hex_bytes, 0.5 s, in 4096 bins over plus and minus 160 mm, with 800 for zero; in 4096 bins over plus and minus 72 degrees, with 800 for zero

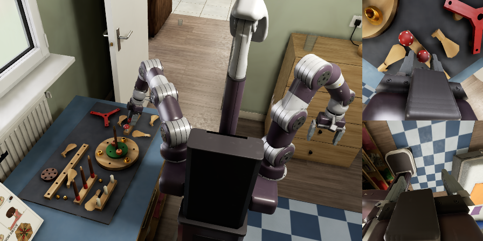R 633 854 922, 0 100 0, 98 0 -21, 94. L -218 1110 1293, -27 96 -11, -37 0 93, 44. Base. Camera 1166, 3 65 76, 100 -5 0

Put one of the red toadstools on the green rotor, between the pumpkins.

8008008008008008000008148007BC8037FD801FFF800800800
